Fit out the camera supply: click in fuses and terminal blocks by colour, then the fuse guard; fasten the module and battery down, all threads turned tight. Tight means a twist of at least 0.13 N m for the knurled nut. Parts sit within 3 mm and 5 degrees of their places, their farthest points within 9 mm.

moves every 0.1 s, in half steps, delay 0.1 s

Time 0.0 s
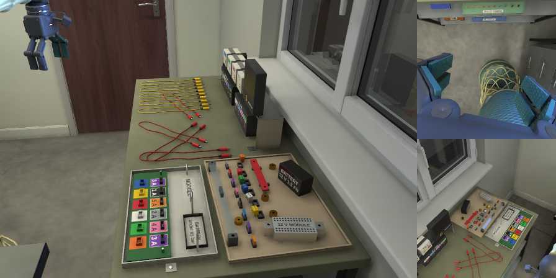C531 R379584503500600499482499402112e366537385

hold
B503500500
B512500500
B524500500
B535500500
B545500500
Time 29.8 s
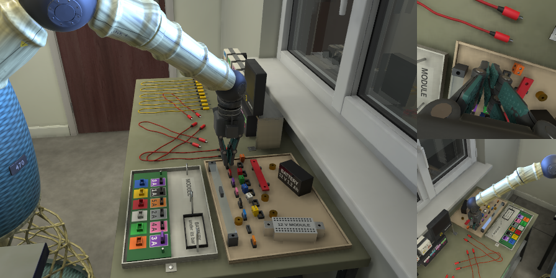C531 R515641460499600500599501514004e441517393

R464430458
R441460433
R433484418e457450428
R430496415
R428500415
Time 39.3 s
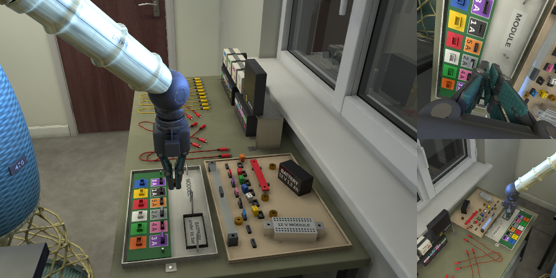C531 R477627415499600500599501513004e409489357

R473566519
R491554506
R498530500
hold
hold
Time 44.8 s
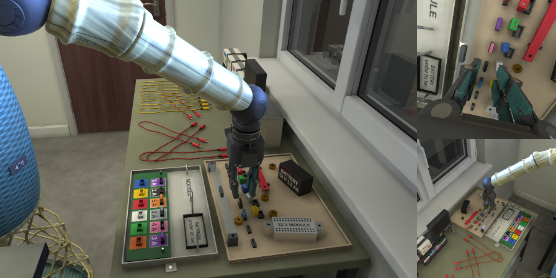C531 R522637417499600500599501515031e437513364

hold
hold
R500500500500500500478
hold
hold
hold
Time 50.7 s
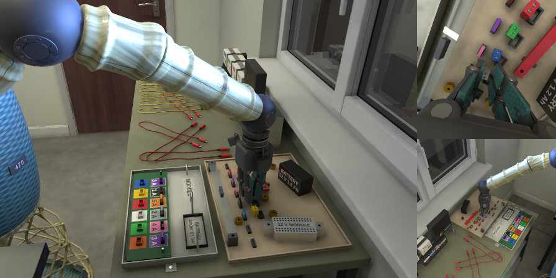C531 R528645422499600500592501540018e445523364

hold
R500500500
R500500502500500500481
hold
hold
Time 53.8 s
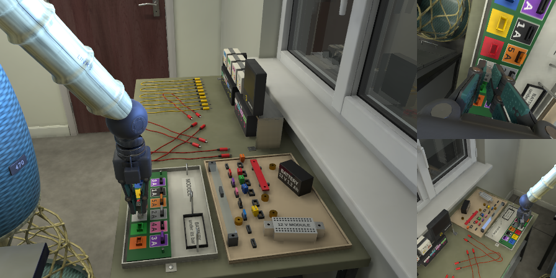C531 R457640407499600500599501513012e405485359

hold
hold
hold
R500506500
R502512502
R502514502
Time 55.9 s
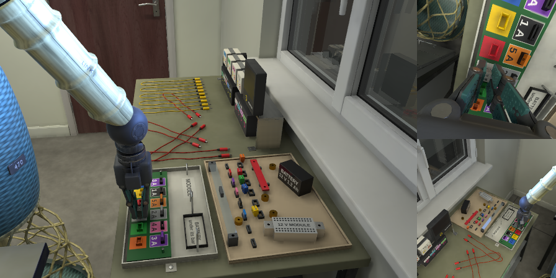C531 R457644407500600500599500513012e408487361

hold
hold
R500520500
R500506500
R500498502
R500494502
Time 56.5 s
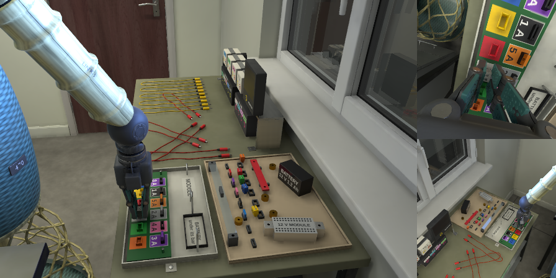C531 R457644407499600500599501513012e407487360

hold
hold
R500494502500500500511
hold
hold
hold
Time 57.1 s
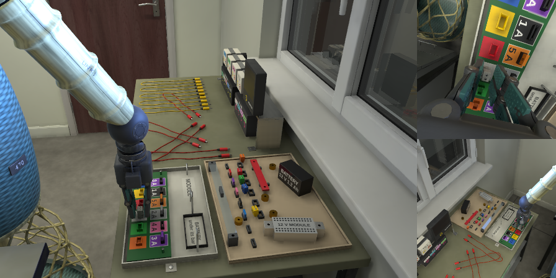C531 R457643407499600500599501512023e407486360

R500490500
R498468500e481492475
R511448502e476490466
R535436504
R565444511500498502503
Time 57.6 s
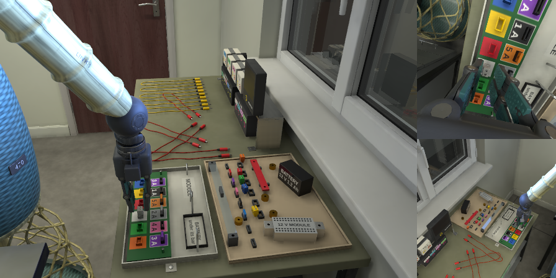C531 R458637407500600500599500513023e403485356

R590468517
R603490518
R607500520
R605500520
R605502518500498498500
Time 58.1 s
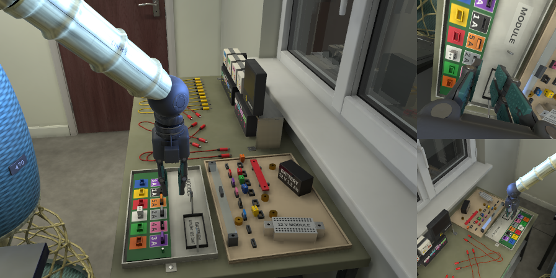C531 R481629411498600500599502514026e412491354

R605502518500498498503
R605502518
R605506518500500498503
R603516518
R580528514
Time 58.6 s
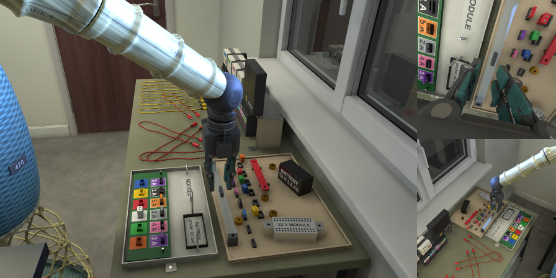C531 R510629415498600500599502514031e429504359

R544540508
R517534503
R504518499
R500504500
hold
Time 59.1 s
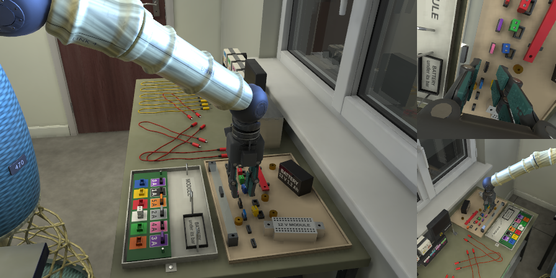C531 R522636417498600500599502514031e437513363

hold
R500516500500500500484
R500534500
R500538500
R500530500
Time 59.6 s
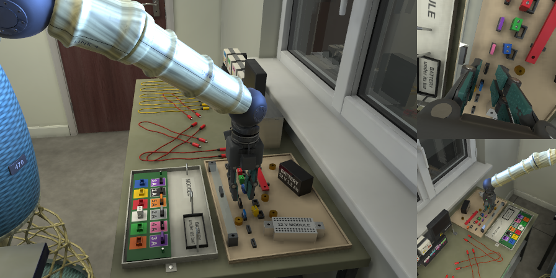C531 R521640417499600500599501514019e439514364

R498522500
R498516500
R500510500
R500506500
hold
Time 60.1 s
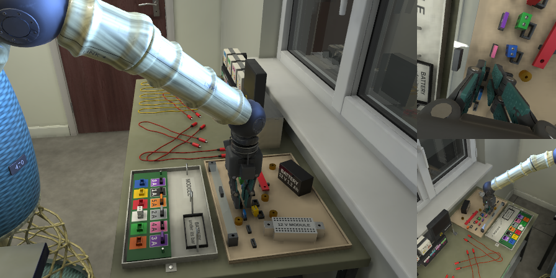C531 R521646417499600500599501514015e441517365

hold
R500500500500500500485
hold
hold
hold
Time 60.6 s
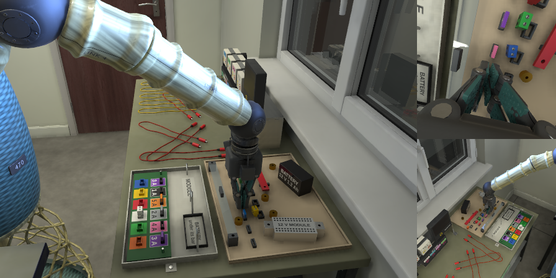C531 R521646417499600500599501514004e441517365

hold
hold
R500478500
R498452500
R491422504
R477412506
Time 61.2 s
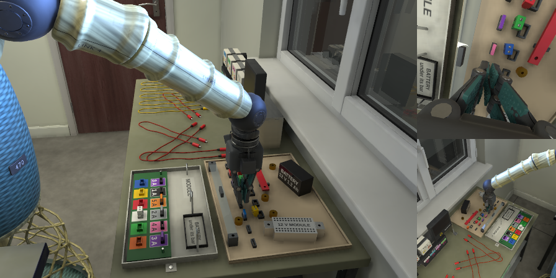C531 R521639417499600500599501514004e439514364

R448430513e451448488
R416460521e448448493
R399482526e447448501
R393494527
R393500527500502502500
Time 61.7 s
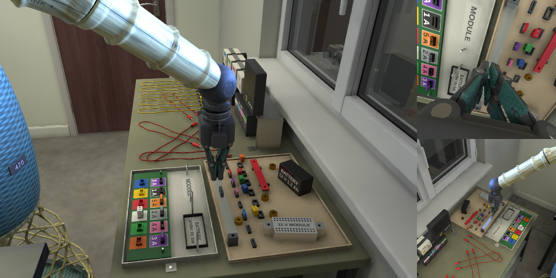C531 R502626422500600500599500514004e425500363

R393502527
R393504527
R397512526
R414538521
R436562515500502502500
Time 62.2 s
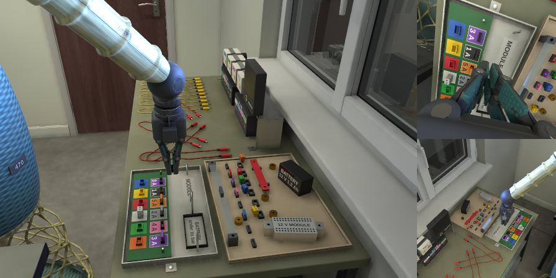C531 R474628429500600500599500514004e412489367

R467566508
R489554504
R498530500
hold
hold
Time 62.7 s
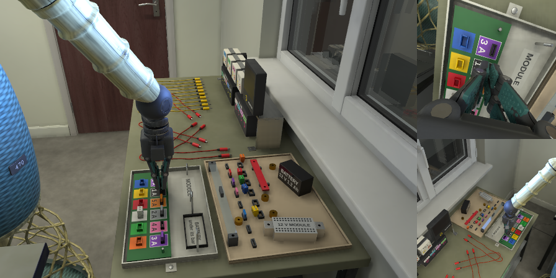C531 R468641431499600500599501513004e415491375

hold
R500506500
R500510498
R500512500
R500512500
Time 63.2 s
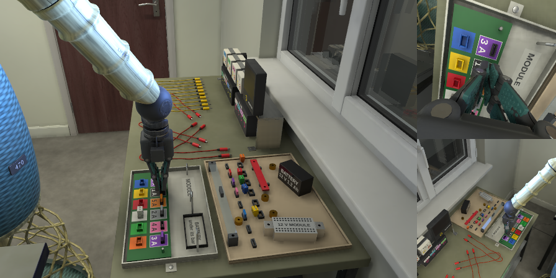C531 R468642430499600500599501513004e416491375

R500516500
R500522500
R500532500
R500540500
R500536500
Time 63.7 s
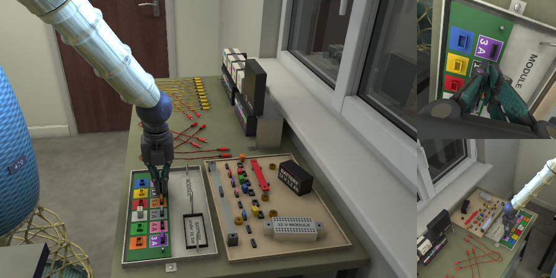C531 R468645430499600500599501513004e417492376

hold
hold
R500520500
R500506500
R500500500
R500498500
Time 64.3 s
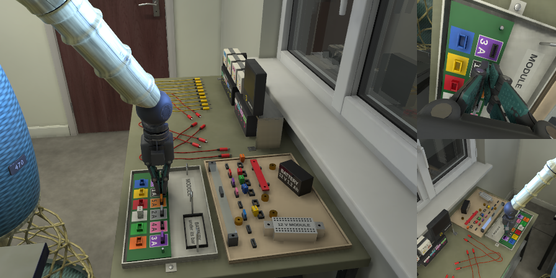C531 R468645430499600500599501513004e417492376

hold
hold
R500498500500500500510
hold
hold
hold
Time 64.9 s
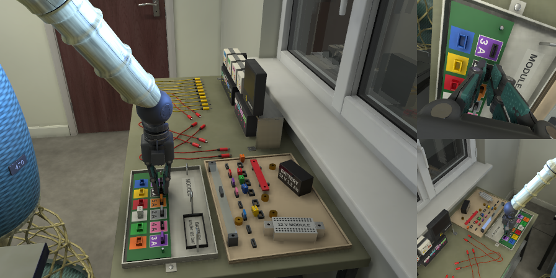C531 R468644430499600500599501513016e417492376

R498488500
R498470500
R508448501500506500500
R527432501500516500500
R551438503500530500507
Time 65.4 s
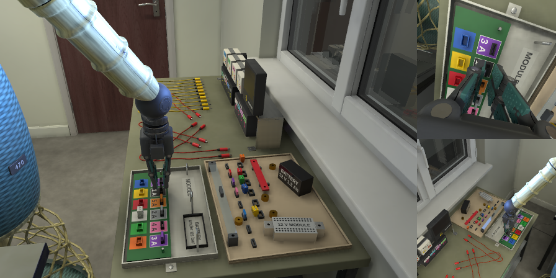C531 R468638430499600500599501511016e414490374

R578462505500548500500
R596484505500560500511
R602496504500564500500
R602500504500564500505
R602500504498564500500
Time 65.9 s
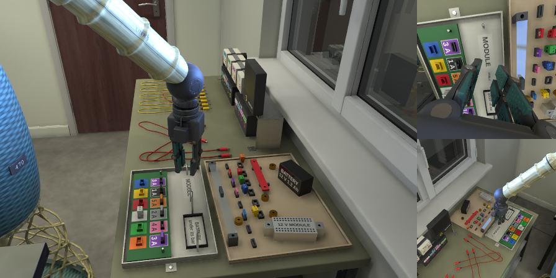C531 R489629431499600500594501467028e416491380

R602500504498564498505
R602502504500562498500
R600506505500562498504e546548541
R598512503500562498500e554556521
R578524503500548498500e547554514
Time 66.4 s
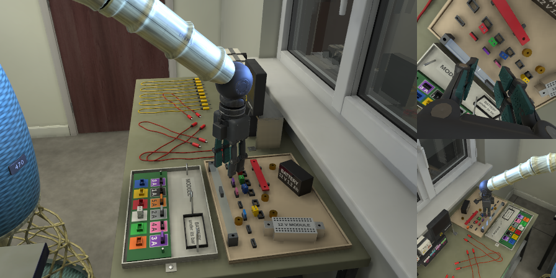C531 R517629432498600500559501419043e427502394

R545534500500528498500e535542504
R516530501500512498500e521524494
R504514499
hold
hold
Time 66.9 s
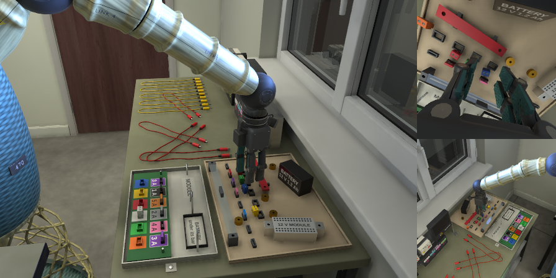C531 R528635432498600500537500407043e436512394

hold
R500500500500500500483
hold
hold
hold
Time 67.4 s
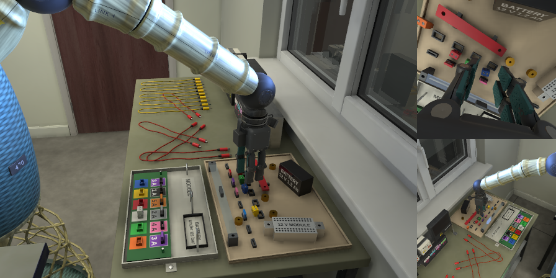C531 R528635432499600500537500407029e436512394

R500510500
R502528500500498500500
R502538500
R502536500
R500526500
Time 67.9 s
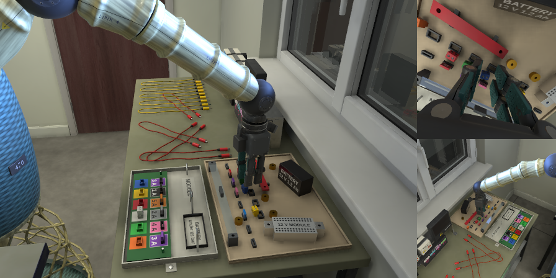C531 R529640432498600500538500408026e438514394

R500520500
R500516500
R500510502
R500504502
R500500500
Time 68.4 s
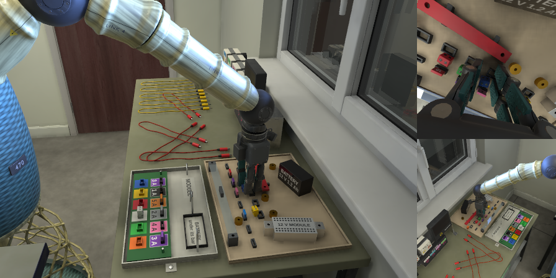C531 R529646432498600500538500408026e440517395

R500500500500500500474
hold
hold
hold
hold
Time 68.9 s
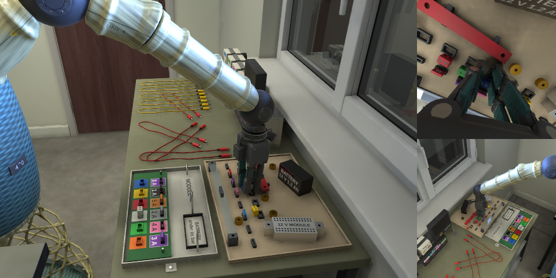C531 R529646432499600500538500408017e440517395

hold
R500478500
R498454500
R494426499
R486414500
R456426504500504500500
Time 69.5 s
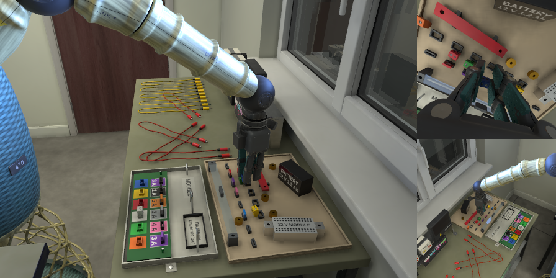C531 R528634432499600500538500408017e436512394

R422452508500508500500
R402476511500510500500
R396490510500510502500
R396500510500510502500e442452504
R396502510500512502500e451458484
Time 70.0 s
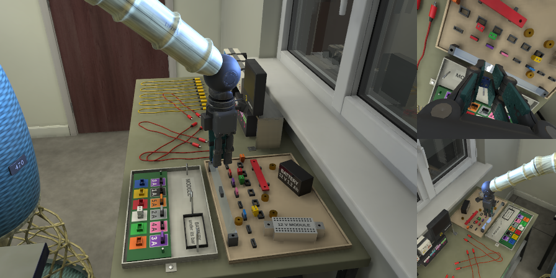C531 R506625435500600500531500405017e420496396

R394500511500512502500e451460484
R394500511500510502500e443462500
R394500511500510502500e446466493
R394502511498512502500e451470484
R396506510500512502500e454472490
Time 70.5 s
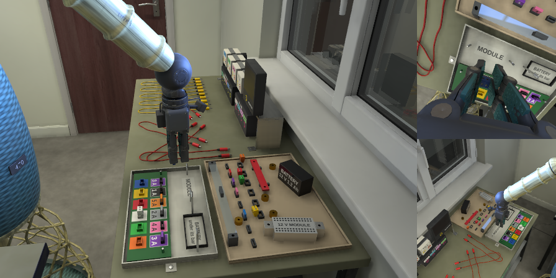C531 R477625438500600500521500402017e404485394

R400514511500510502500e465478486
R419538510500508502500e489494498
R444564506500506502500e512510520
R472566503
R492552501
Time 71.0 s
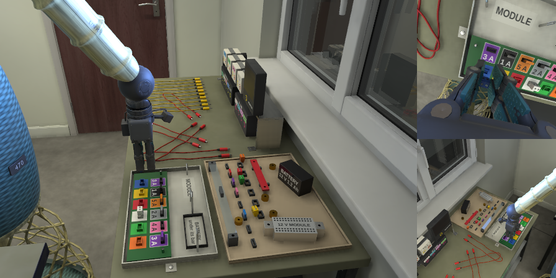C531 R456635440499600500513500401017e397481395

R498528500
hold
hold
hold
hold
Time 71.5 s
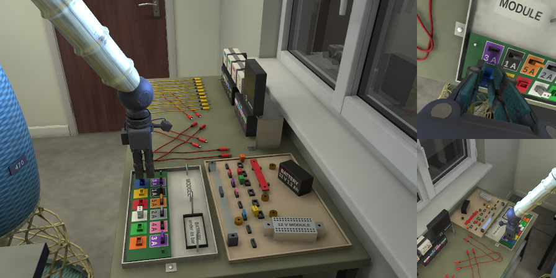C531 R456640440499600500513500401017e401484398

R502506498
R502510498
R502512498
R502512500
R500514500
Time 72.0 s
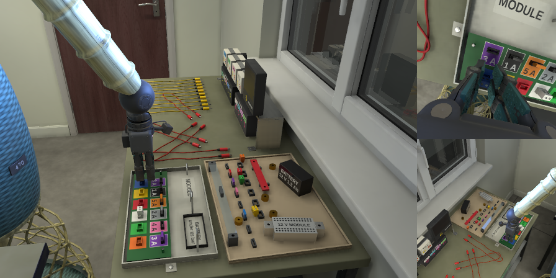C531 R456642440499600500513500401017e402485398

R500514500
hold
hold
R498492498
R498484498
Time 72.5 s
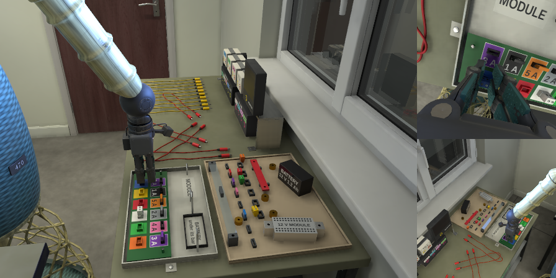C531 R456644440499600500513500401017e404486399

R498490500
R500504500
R502516502
R500522500
R498524500
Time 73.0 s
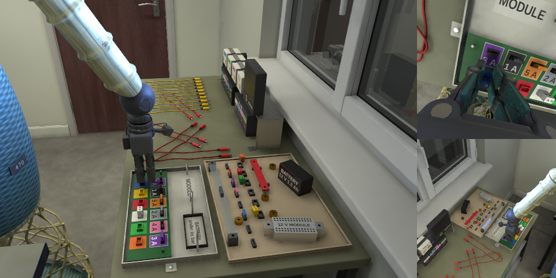C531 R456644440499600500513500401017e404485399

R498526498
R498530498
R498532498
R498534498
hold
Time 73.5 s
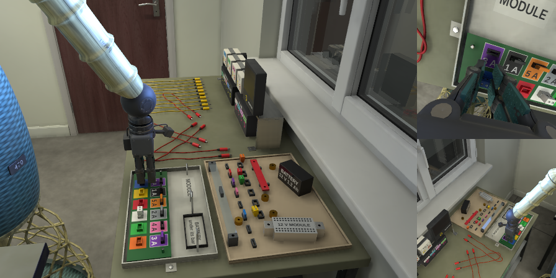C531 R456644440498600500513500401017e405486399

hold
R498518498
R498506498
R498498498
R498496498
R498494498
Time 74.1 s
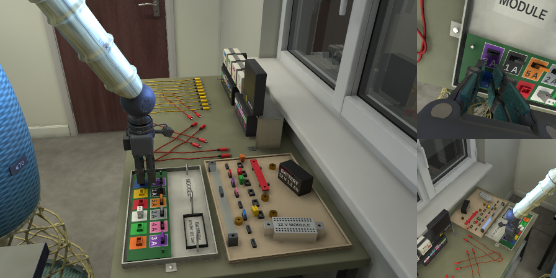C531 R456644440499600500513500401017e404486399

hold
hold
R498494498500500500511
hold
hold
hold
